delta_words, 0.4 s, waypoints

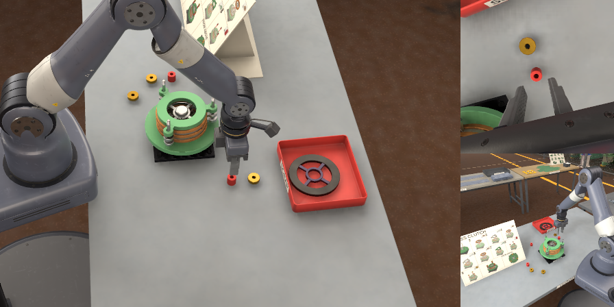R 74 1401 1134, 0 100 -1, 14 -1 -99, 35. Base. Camera 2277, 4 77 64, 100 -5 0

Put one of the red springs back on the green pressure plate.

R right 1 down 58 away 1 ccw 1 B500500500
